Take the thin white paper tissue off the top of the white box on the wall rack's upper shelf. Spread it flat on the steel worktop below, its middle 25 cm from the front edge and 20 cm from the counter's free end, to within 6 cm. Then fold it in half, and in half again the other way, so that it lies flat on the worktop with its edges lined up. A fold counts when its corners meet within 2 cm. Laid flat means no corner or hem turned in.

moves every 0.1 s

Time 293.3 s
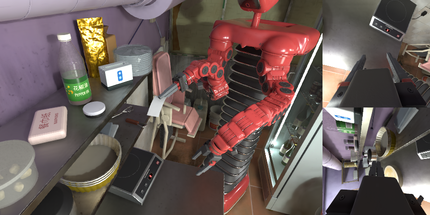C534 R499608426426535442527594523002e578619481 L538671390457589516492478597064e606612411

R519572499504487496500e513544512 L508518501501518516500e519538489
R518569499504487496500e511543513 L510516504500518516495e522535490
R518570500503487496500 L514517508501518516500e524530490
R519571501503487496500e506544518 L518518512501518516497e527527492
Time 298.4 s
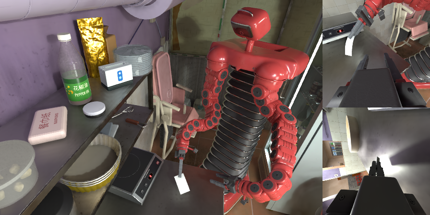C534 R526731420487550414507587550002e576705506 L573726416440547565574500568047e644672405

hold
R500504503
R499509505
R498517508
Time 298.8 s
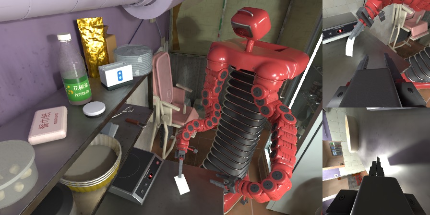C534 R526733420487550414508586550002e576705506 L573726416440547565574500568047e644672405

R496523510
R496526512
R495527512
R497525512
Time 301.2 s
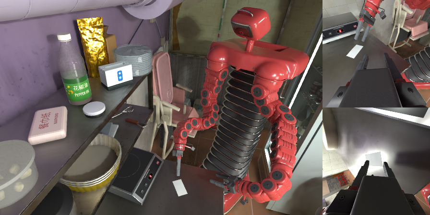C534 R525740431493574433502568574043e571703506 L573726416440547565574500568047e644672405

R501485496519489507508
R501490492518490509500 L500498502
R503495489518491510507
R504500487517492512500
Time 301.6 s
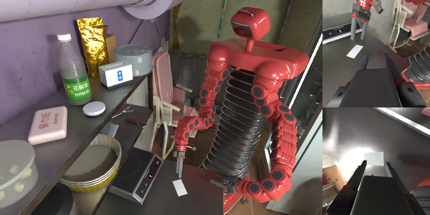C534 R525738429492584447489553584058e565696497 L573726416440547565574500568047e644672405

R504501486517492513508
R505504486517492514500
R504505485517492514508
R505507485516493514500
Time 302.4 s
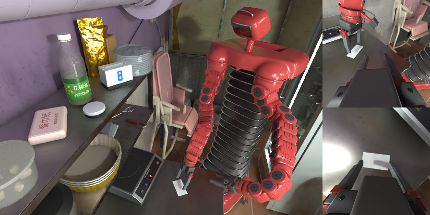C534 R528743418471594482466508594079e568684478 L573726416440547565574500568047e644672405

R500509499510502505500
R500506502506502503500
hold
hold
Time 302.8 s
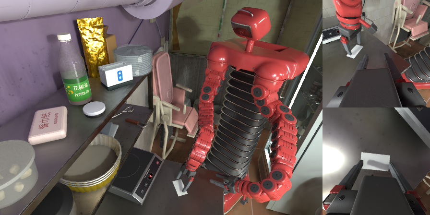C534 R528746418467594489468500595079e567680473 L573726416440547565574500568047e644672405

hold
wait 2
R500501500
R500503499500501499500
R501505499
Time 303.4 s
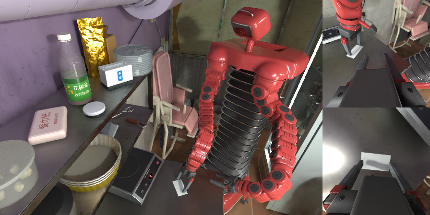C534 R528747418467594490468500595079e567680472 L573726416440547565574500568047e644672405

R501505499499502499500
R500504499499502500500
R500503500
R500503501
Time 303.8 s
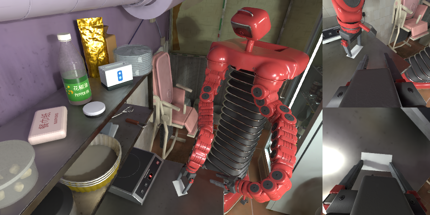C534 R528749417468594490470500595079e566680472 L573726416440547565574500568047e644672405

R500503501
R500503501
R500503501
R500504502
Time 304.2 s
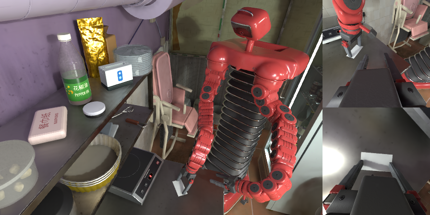C534 R528749417467594490470500596079e566680471 L573726416440547565574500568047e644672405

R500499502
hold
hold
hold
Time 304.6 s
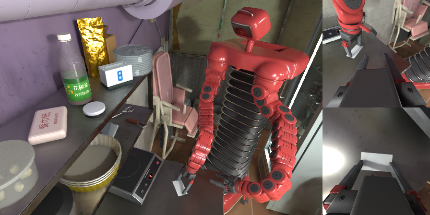C534 R528749417468594490470500596079e566680472 L573726416440547565574500568047e644672405

hold
R500499501
hold
R500501501
R501502504501500499500
R503502509502500496500
R506502515503500492500
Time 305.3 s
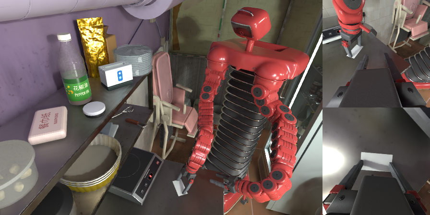C534 R529749417468594490470500596079e566680472 L573726416440547565574500568047e644672405

R508502520503500489500
R510503523504500488500
R511503524504500487500
R513503525505500486500
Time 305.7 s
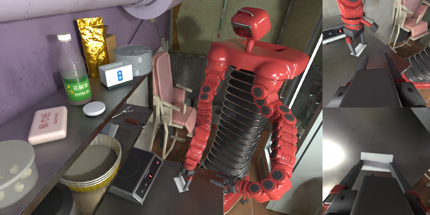C534 R531750424480598493470500596079e563681475 L573726416440547565574500568047e644672405

R513503526505500485500
R514503524505500486500
R516502524504500488500
R516502520503500490500
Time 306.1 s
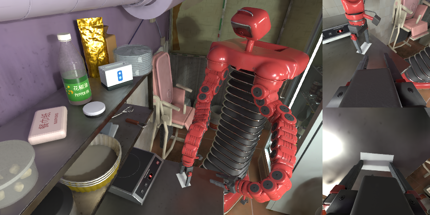C534 R535750431494600498471500596079e559681478 L573726416440547565574500568047e644672405

R512502514
R507502508502500496490
R503502504501500499490
R501502502501500499490
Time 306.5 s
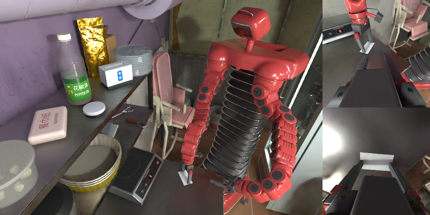C534 R538750434500600500470500596075e559682479 L573726416440547565574500568047e644672405

hold
hold
R500502502500500500500
R500502502500500500490
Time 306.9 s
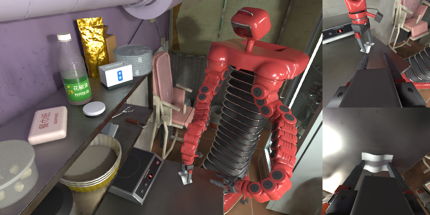C534 R538750434500600500470500596069e559682479 L573726416440547565574500568047e644672405

R501502502500500500490
R501502502500500500490
R501502502500500500490
hold
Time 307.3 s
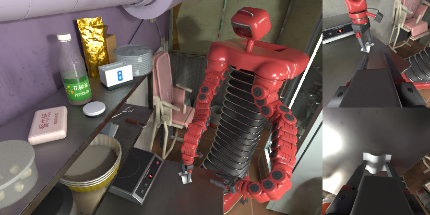C534 R538750434500600500470500596054e559683479 L573726416440547565574500568047e644672405

R501502501500500500507
hold
hold
hold
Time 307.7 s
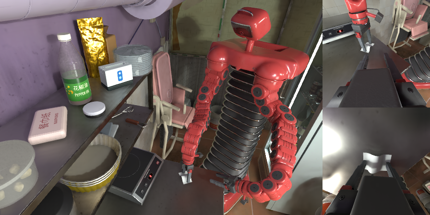C534 R538750434500600500470500595061e559683479 L573726416440547565574500568047e644672405

R500502502
R500501502
R500499502
R500498502501500500495
R500497502
R501495501500500500490
R501494501e496492500
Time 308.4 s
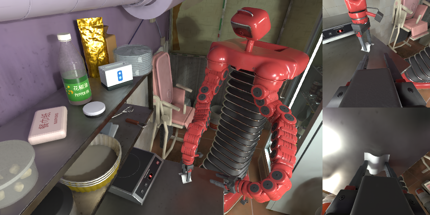C534 R538750434500600501470499595051e559682479 L573726416440547565574500568047e644672405

R501494501499500500490e495491501
R500494502500500500490
R500494501500500500493
R500495501e494492499
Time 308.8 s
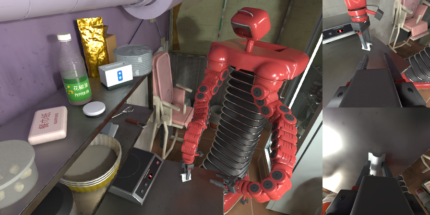C534 R538748434500600500470500596034e559680479 L573726416440547565574500568047e644672405

R500495501500500500490e494491501
R500496501500500500490e493491500
R500497501500500500503e494492501
R500497501
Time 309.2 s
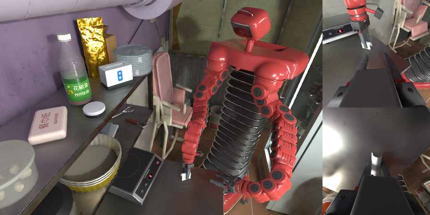C534 R538747434500600500471499596027e557677480 L573726416440547565574500568047e644672405

hold
hold
R501499502500500499490
R501500502499500500490
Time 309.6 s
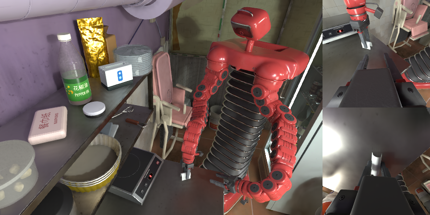C534 R538747434500600501471499596021e557677480 L573726416440547565574500568047e644672405

R501499502499500500490e495497500
R501499502500500500497
hold
hold
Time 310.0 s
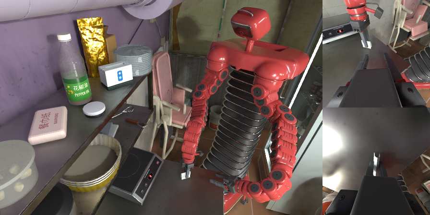C534 R538747434500600500470500596014e556676480 L573726416440547565574500568047e644672405

hold
hold
R500499501499500500493
R500499501499500500493
R500499502500500500495e495496500
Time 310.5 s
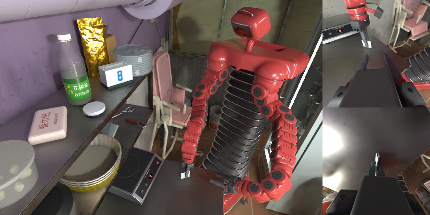C534 R538747434500600500471500596004e556676480 L573726416440547565574500568047e644672405

Re494495499
R500499502
hold
R501497501499499500500
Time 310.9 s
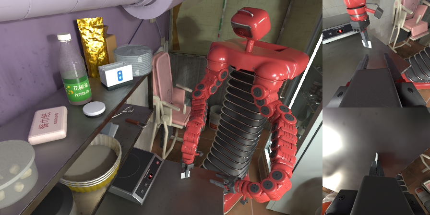C534 R538747434500600501471499596002e555675481 L573726416440547565574500568047e644672405

R503494501498497499500
R507490501497494499500 L498499499
R512485502496489498500 L495500494
R515484503496487498500 L490501489e485505491
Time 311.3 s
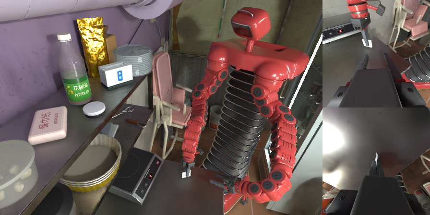C534 R540745434501600498465503594002e557675482 L572726416440547565574500567047e643673405

R515487503497488497500 L487501486e480505486
R513491502497491498500 L485501485500500501500e478507488
R510494501497492498500 L484501485e476510490
R510495501497492498500 L484503485501500501500e472508491
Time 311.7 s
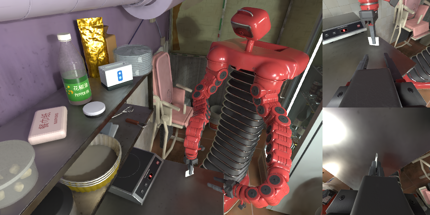C534 R544742435504600494454507589002e561675484 L568727410440546566574500567047e637675401

R510495502497492498500 L485502492501500501500e474500491
R512495502497491498500 L486501506e482487493
R515495502497490498500e512503503 L488502521501499501500e491481498
R517496503496489498500e515505502 L493504533501500501500
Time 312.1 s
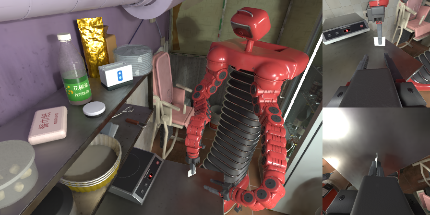C534 R548740434507599492446511583002e563675485 L563728410439544566574500567047e631672399

R519496503496488498500e519508499 L499504540
R517496503496488498500e519509499 L504504542500500500500
R514497503497490498500e514508498 L506503537
R511498502498492498500e508506500 L507503527
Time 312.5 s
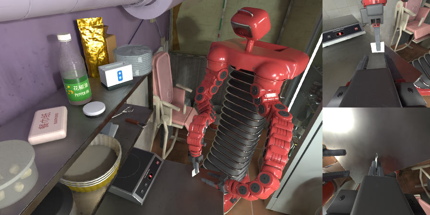C534 R553739435511599488436516575002e570677486 L563730422439543567574500567047e631666402

hold
R502499501499498500500 L502499507500500500500
L500498503
hold
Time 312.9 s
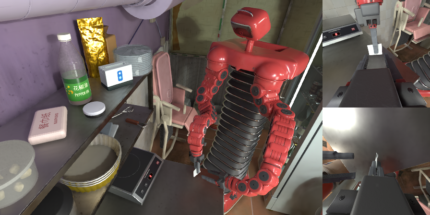C534 R555739435512599488433517572002e572678486 L564730426439543566574500568047e631664403

hold
hold
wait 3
R499498503
hold
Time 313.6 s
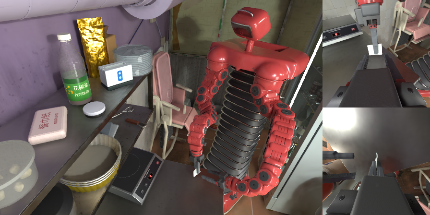C534 R554739435512599487433517573002e572678486 L564730426439543567574500568047e631664403

hold
hold
R500499501 L499499502
L496500505
L492502509
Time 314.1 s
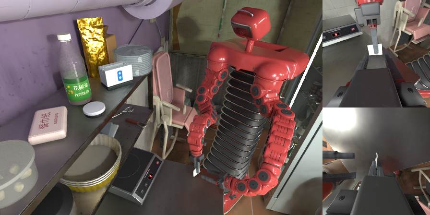C534 R554739435512599488433517573002e572678486 L563730427439543567574500567047e631665404

L486504514
L481506518
L480506519
L482506517
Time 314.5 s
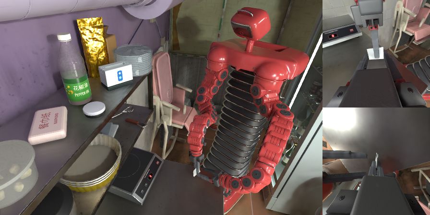C534 R554739435512599487433517573002e572678486 L557733432439543567574500567047e627667406

L486504514
L489502512
L491501512
L492501511500500500494
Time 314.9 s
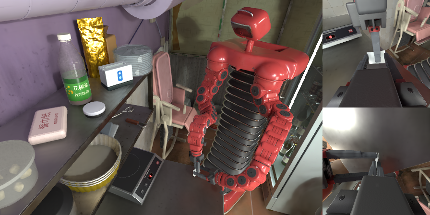C534 R554739435512599487433517573002e572678486 L553734435439543567574500567047e624668409

R500499502500503500500 L493501509
R500499502501506499500 L494500508500500500490
R501499501501513498500 L496499507
R501498501502519497500 L497498507500500500492
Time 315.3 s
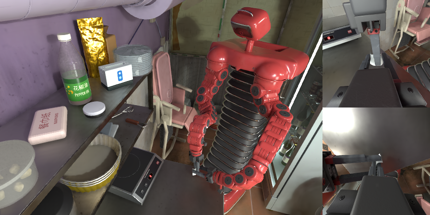C534 R554739435512599488440517578002e572679486 L552734437439543567574500567030e623669410

R501498501502524497500 L499497505
R501498501503524497500 L499496505
R502499500502518498500
R502500500501508499500 L498497504500499500500
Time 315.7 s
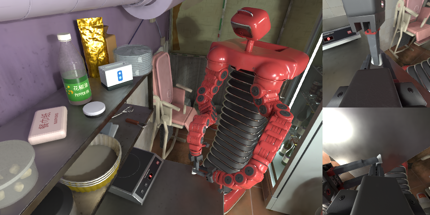C534 R554739436512598488459516590002e571679485 L552734438439543567574500567030e623668410

R503500500499491501500
R503500500497475503500
R503500500495460505500
R503500500493453506500
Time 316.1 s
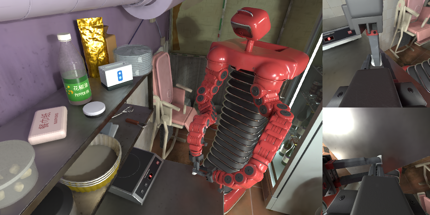C534 R554739436512599488442517580002e571678485 L551734438439543566574500568029e623668410

R502500501494455505500 L500499504501500500503
R501499501495463504500 L500501503501500500503
R500499501497477503500 L501503501500500500500
R500499501498488502500 L501506500
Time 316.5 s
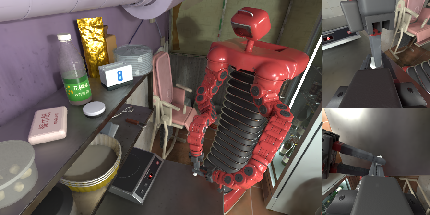C534 R554739435512598488412516545002e571678486 L551734438439542567574500568031e623669410

L501509500
L502511500
L501511500
R500498501500501500500 L502509499
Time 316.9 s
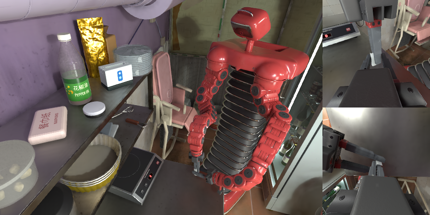C534 R554739435512599488411516543002e572678486 L552738438439542567574500568031e623672410

R500498502501509499500 L501505501
R500499502502518497500 L501502502
R500499502503531496500
R500499501505541495500
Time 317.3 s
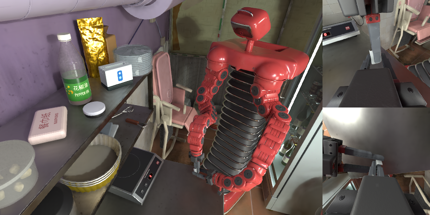C534 R554739435512598487424517562002e572678486 L552739438439543567574500568032e623673410

R500499501505544495500
R500499501505541495500 L501499501500500500497
R500499502504530496500 L501499501500500500509
L501500501500500500512
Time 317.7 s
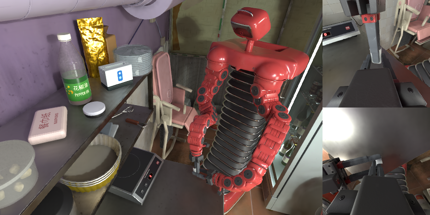C534 R554739435512598487458517589002e572679485 L552739438439543567574500567038e623673410

R499499502500501500500 L500499501
R501499502498488502500 L499499500500500500519
R501499502497477503500
R501499502497472504500
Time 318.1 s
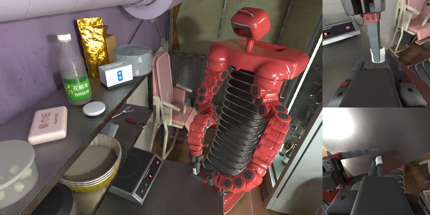C534 R554739435512598487450517585002e572680485 L552739437439543567574500567062e623674410

R500499502497477503500
hold
hold
hold
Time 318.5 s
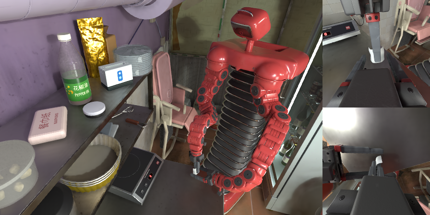C534 R554739435512598487433517573002e572679485 L552739437439543567574500567062e623674410

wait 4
R501499501
hold
hold
L507494494
R500498501 L515488485
L528480471
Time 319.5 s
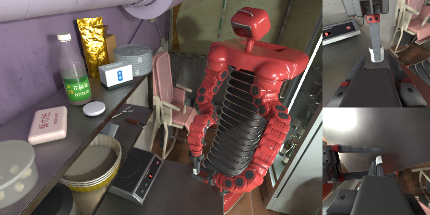C534 R555739435512598487433517573002e572679485 L553738436439543567574500568062e624673409

L537474462499500499500e523474477
R501501500498500498500 L543471458498500498500
R502502500495501495500 L543472459497500498500
R503505499490502491500 L535477467497501498500
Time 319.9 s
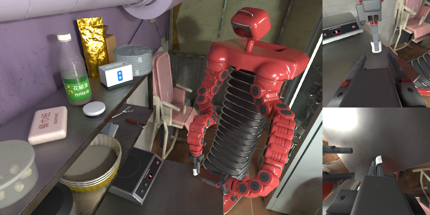C534 R555740435514598486434520572002e572680486 L566731422439545565573500568062e632663402

R504507498487503488500 L526483476
R504510497485503487500 L515490487
R504512497485503488500
R502511498488502491500 L502497501500500500500
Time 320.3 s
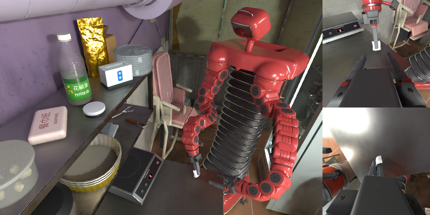C534 R556742434524593473439536571002e570686491 L573727416440547565574500568062e637660399

R502509500492501494510
R501505501
R499502502498500499526
R498500504 L500499501
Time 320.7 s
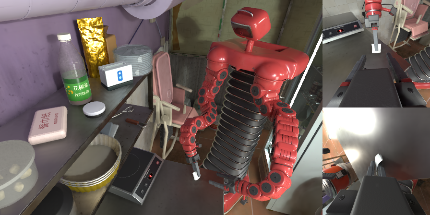C534 R556746434530588464443547568016e569689494 L573726416440547565574500568062e637659399

R496500507501500500532
R494498509504500503500
R493497510508500506522
R493495510512500510500
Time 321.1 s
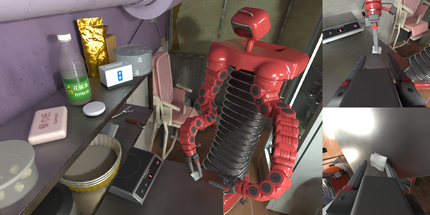C534 R555746436528590467442543569062e569689494 L573726416440547565574500568062e637659399

R493493509516500513508
R496490504518500516500
R501489500518500516500
R505490495518500516500
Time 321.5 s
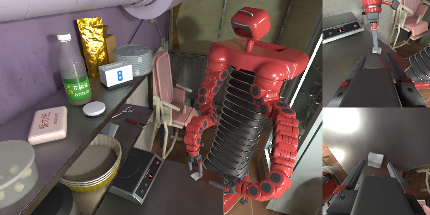C534 R553743437513598485437520575070e572683487 L573726416440547565574500568062e637659399

R507493493516498514500e498475478
R505496495511488511500e492478484
R502498499505474506500e488483494
R501498501501458502500
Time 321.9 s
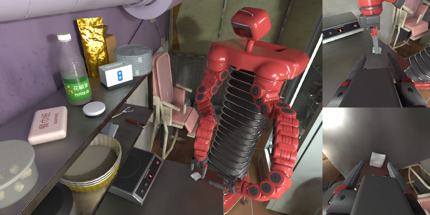C534 R555742435500600500428500569070e572676481 L573727416440547565574500568062e637659399

R500498502500446500500e486489504
R501498502500438499500e490493503
R500499502499435499500e492497501
R500499501499434499500e497500501
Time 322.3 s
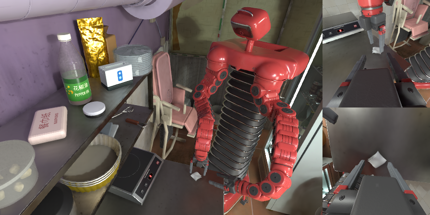C534 R555742435500600501401500511070e569673482 L573726416440547565574500568062e637659399

R500499502499435499500e498501500
R500499502500442500500e498500499
R500499502500452500500e499501498
R500499501500469500500
